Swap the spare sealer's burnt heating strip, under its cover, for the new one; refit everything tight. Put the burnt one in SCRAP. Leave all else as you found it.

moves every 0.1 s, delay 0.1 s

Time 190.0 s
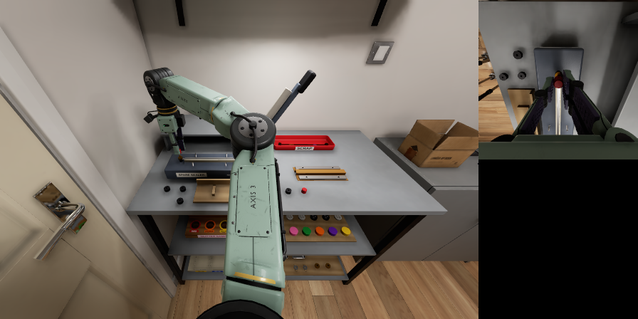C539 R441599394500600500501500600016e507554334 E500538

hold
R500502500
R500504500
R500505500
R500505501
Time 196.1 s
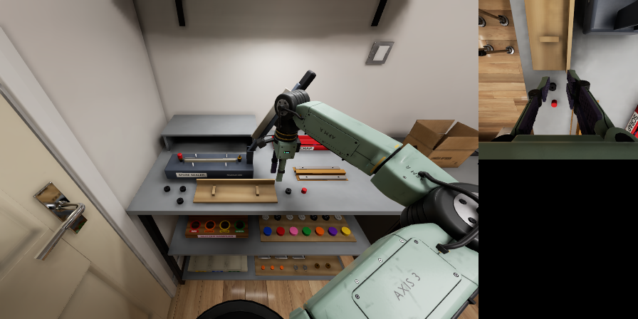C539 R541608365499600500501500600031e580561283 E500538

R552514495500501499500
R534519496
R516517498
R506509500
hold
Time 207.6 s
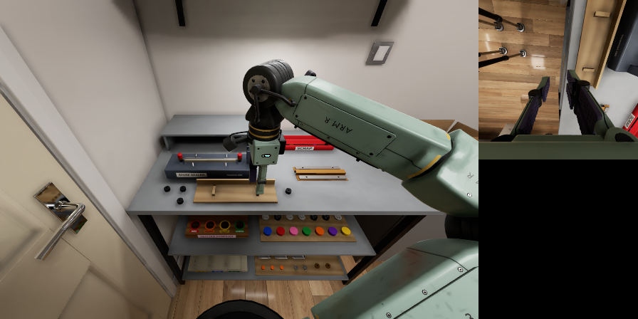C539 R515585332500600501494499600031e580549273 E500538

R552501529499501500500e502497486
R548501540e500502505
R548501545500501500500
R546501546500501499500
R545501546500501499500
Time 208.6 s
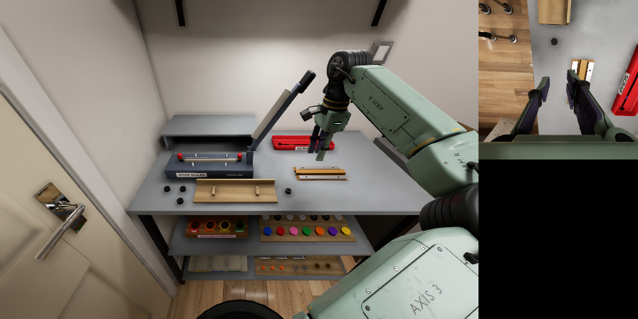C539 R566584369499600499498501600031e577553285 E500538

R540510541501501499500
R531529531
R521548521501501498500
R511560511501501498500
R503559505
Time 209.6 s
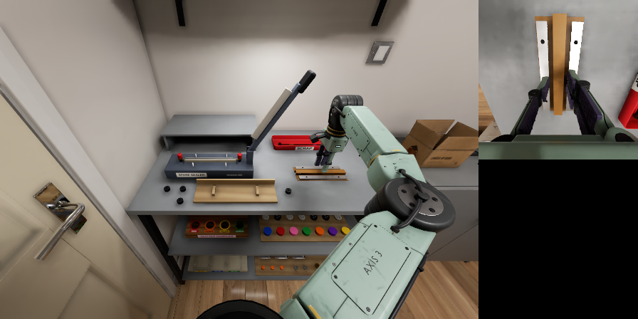C539 R585617388500600500500500600031e573569299 E500538

R500504500500501500500
R499509501
R500511501
R500510500
R500506500
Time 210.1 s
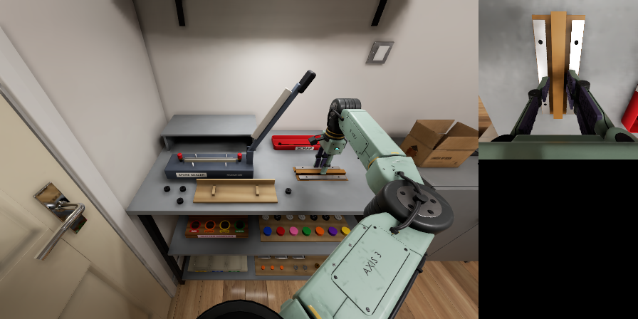C539 R585620388500600500501500600031e573571299 E500538

hold
hold
hold
R500500500500500500486
hold
hold
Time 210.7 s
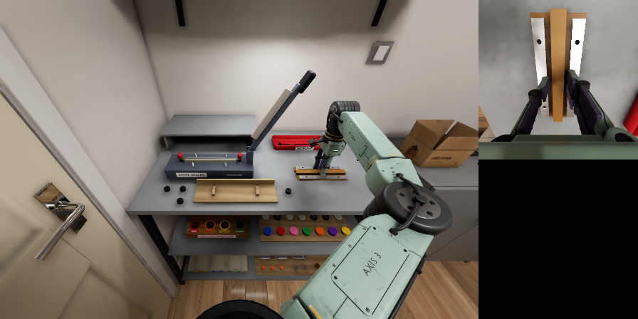C539 R585621388500600500501500600030e573571299 E500538

hold
hold
hold
R500495500500500500494
R500486500
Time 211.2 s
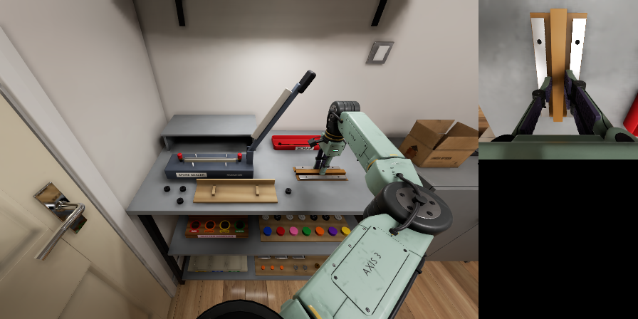C539 R585621388500600500501500600021e573571299 E500538

R500472500
R500458500
R500449500
R499446500
R495449495
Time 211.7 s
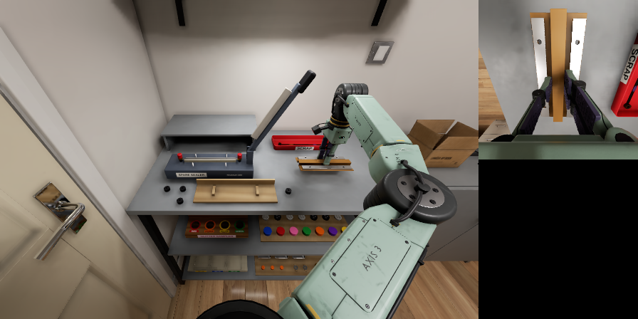C539 R585602388500600500501500600021e569560302 E500538

R487455487
R478467478
R468484470500500500500
R462495464
R461499462
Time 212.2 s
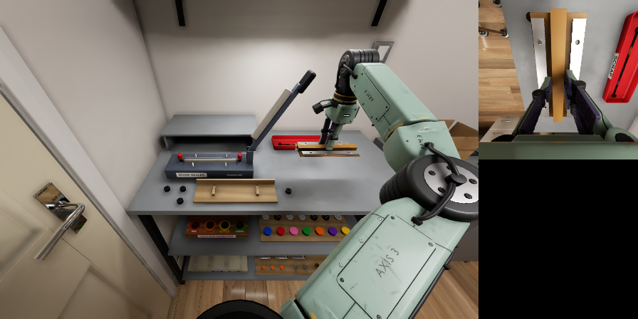C539 R576585380501600501501499600021e572553294 E500538

R461500463
R461500463
R461500463
R460500463
R459500466
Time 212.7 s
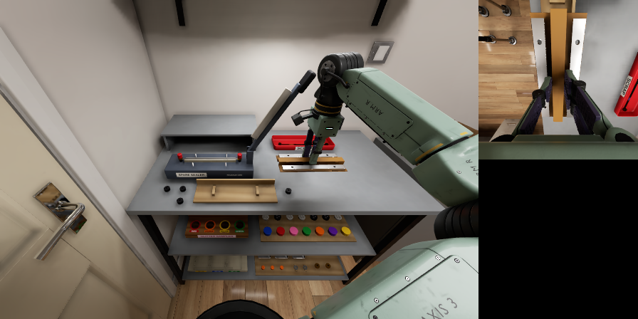C539 R553585358501600501501499600021e580552275 E500538

R456500469
R453500477
R450500487
R447500499
R448500511
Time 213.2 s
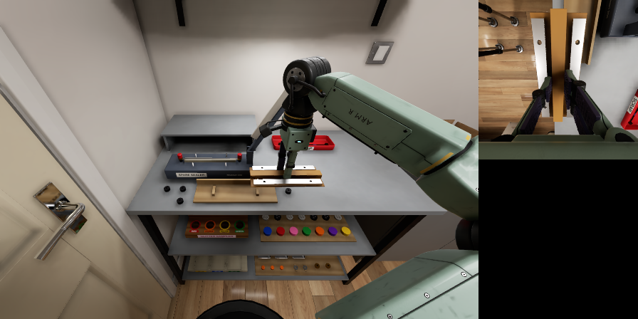C539 R528585346501600500501500600021e577547277 E500538

R452500521500501501500
R456500528
R457500534
R460499537
R462499538
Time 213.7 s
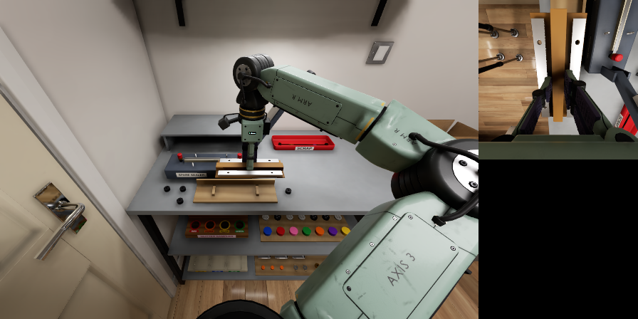C539 R504585360500600499501501600021e563543299 E500538

R462499539
R462500538
R461500538
R461501539
R462503539
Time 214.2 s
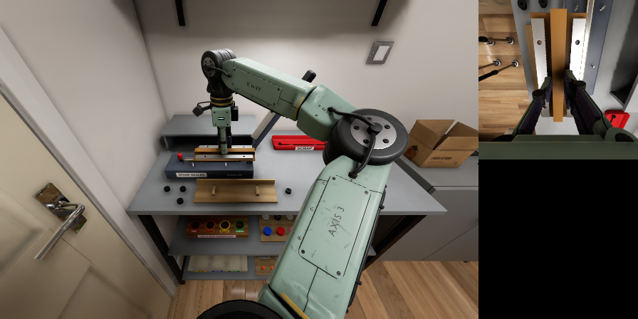C539 R483585380500600499502501600021e542544318 E500538

R468513533
R477528524
R487535514
R495530506
R500519501
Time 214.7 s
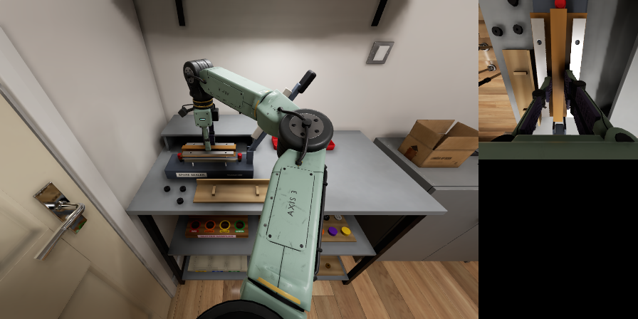C539 R470597393500600500502500600021e531551327 E500538

R501508500
hold
hold
hold
R500500500
R500503500
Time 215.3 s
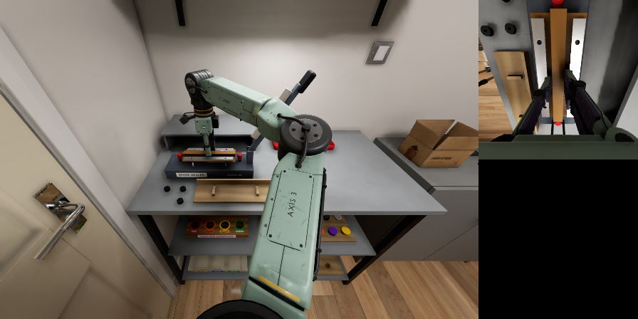C539 R471600393500600500502500600021e531552328 E500538

R500505499
R501505499
R501505500
R500505500
R500505500
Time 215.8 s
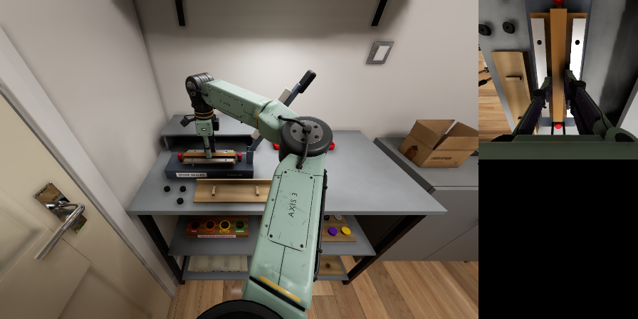C539 R471603393500600500502500600021e532553328 E500538

R500504500
R500504500
R500505500
R500505500
R500505500
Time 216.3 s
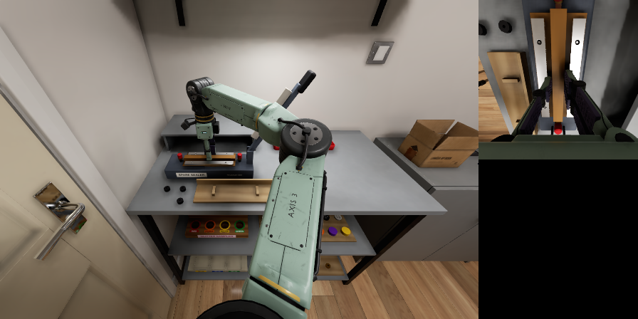C539 R471606393500600500501500600021e533554328 E500538

R500503500
hold
hold
R500500499500500500510
hold
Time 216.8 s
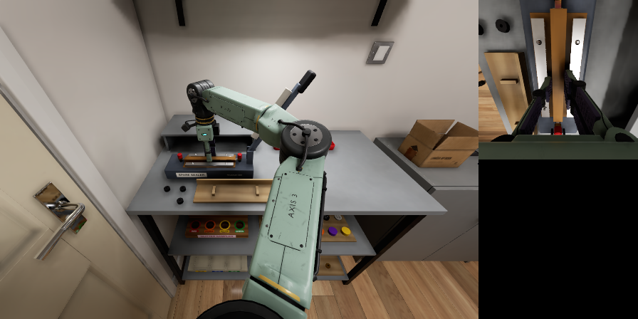C539 R471608393500600500502500600021e533555328 E500538

hold
hold
R500499500500499500500
R498490498500498500500
R494481493500493500500
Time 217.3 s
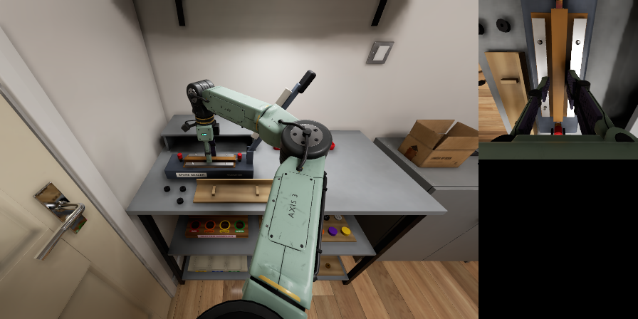C539 R470606393500600500500500600031e533554328 E500538

R481484478500477500500
R469493463500461500500
R462501456500454499500
R462507456500452500500
R466519461499452500500
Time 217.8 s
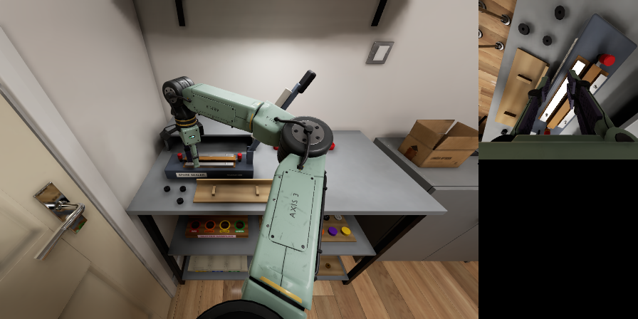C539 R455603375500600501438499579031e532554328 E500538

R472530467499455500500
R484533481499471500500
R495528493499488501500
R499517499500497501500
hold
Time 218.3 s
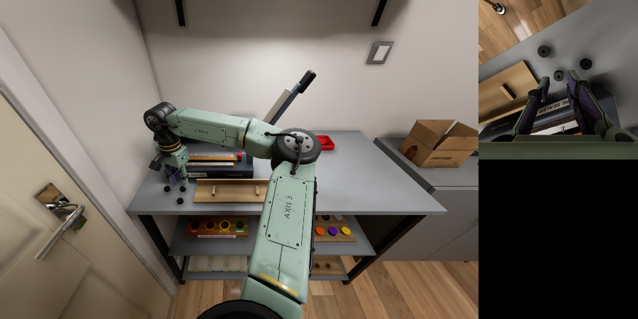C539 R447617366500600500410500543031e530562331 E500538

hold
hold
R500505500
R500510500
R500512500
R500511500
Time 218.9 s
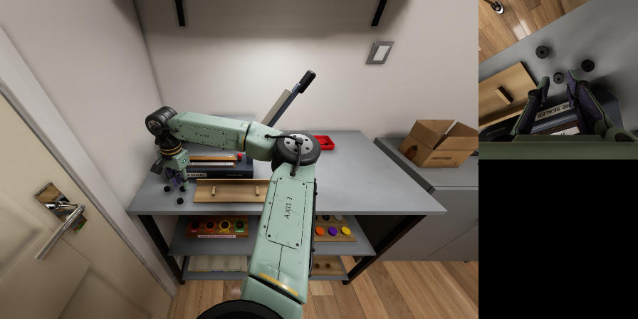C539 R447620366500600500410500543031e531563332 E500538

R500507500
hold
R500500500
hold
R500500500500500500484
hold
